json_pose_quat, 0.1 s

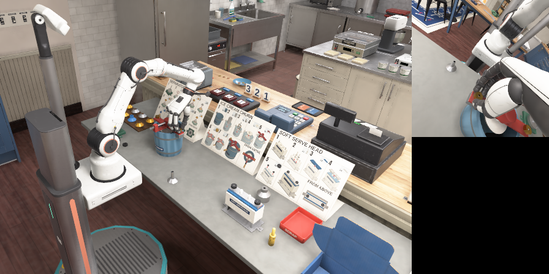R 513 -4 196, 0 -2 -100, -100 -3 1, 15, tips 20 49 176, 34 85 177, 8 86 177, -14 60 79, -31 60 72. Base. Camera -504 -1229 1133, 60 60 -53, 72 -69 4
{"arm": {"position": [0.513, -0.004, 0.196], "rotation": [0.008, 0.717, -0.697, 0.005], "gripper": 0.015, "thumb": [0.020, 0.049, 0.176], "index": [0.034, 0.085, 0.177], "middle": [0.008, 0.086, 0.177], "ring": [-0.014, 0.060, 0.079], "little": [-0.031, 0.060, 0.072]}, "base": [0.000, 0.000, 0.000]}

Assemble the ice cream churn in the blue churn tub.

{"arm": {"position": [0.513, -0.006, 0.196], "rotation": [0.000, 0.556, -0.831, 0.000], "gripper": 0.000, "thumb": [0.024, 0.072, 0.168], "index": [0.031, 0.073, 0.173], "middle": [0.008, 0.072, 0.171], "ring": [-0.015, 0.060, 0.080], "little": [-0.031, 0.059, 0.072]}}
